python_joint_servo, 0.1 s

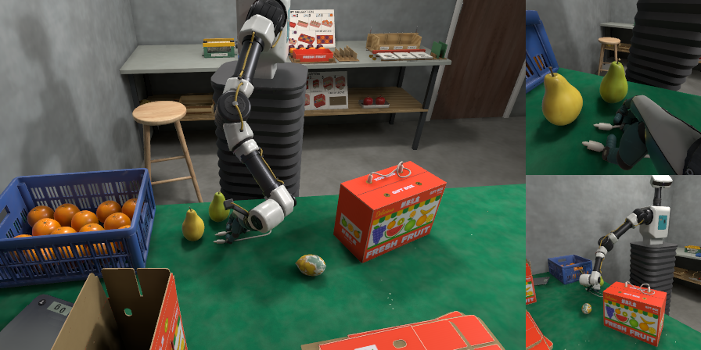R joints -23 52 56 76 -96 -128, -52 -568 -2, -52 -11 -85, -21 98 0, 12, tips 17 27 105, 18 66 107, 7 44 74, -10 40 66, -21 39 60. Torso joints 435. Base. Camera 187 -1394 781, -13 83 -55, 99 15 0
arm.servo_j([-0.408, 0.901, 0.975, 1.331, -1.684, -2.239])
arm.gripper.move(0.012)
arm.move_thumb(0.017, 0.027, 0.105)
arm.move_index(0.018, 0.066, 0.107)
arm.move_middle(0.007, 0.044, 0.074)
arm.move_ring(-0.010, 0.040, 0.066)
arm.move_little(-0.021, 0.039, 0.060)
torso.move(0.435)
base.move(0.000, 0.000, 0.000)

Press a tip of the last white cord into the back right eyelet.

arm.servo_j([-0.412, 0.903, 0.977, 1.332, -1.683, -2.239])
arm.gripper.move(0.013)
arm.move_thumb(0.017, 0.027, 0.106)
arm.move_index(0.018, 0.066, 0.108)
arm.move_middle(0.007, 0.044, 0.075)
arm.move_ring(-0.010, 0.041, 0.066)
arm.move_little(-0.021, 0.039, 0.059)
